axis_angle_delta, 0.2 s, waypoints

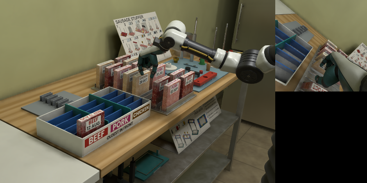R 543 -539 149, 0 0 -100, 87 -50 0, 19, tips 15 23 124, 15 71 125, 6 43 74, -10 40 66, -21 39 60. Base. Camera 487 824 638, 6 -92 -39, -99 -9 6

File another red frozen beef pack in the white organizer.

position: -2.2 -5.3 -0.1; rotation: -0.04 -0.35 0.93 0.2; gripper: 1.9; thumb: 0.0 0.0 0.0; index: 0.1 0.0 0.0; middle: 0.0 0.0 0.0; ring: 0.0 0.0 0.0; little: 0.0 0.0 0.0
base: 0.0 0.0 0.0
